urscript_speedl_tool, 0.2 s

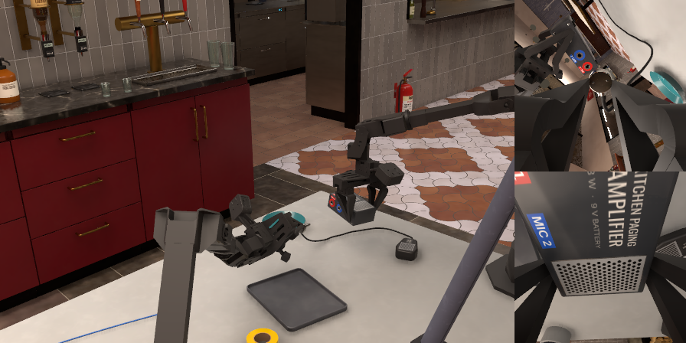R 221 597 1232, -3 99 -10, 85 8 51, 65. L 65 596 1174, 65 13 75, -56 74 37, 20. Camera 724, -1 36 93, 100 4 0

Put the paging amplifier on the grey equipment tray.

speedl(in_tool([-0.049, 0.008, 0.051, -0.02, 0.12, -0.76]), a=5) # right
rq_move(32) # right
speedl(in_tool([0.086, -0.116, 0.052, 0.27, 0.27, 0.35]), a=5) # left
rq_move(215) # left
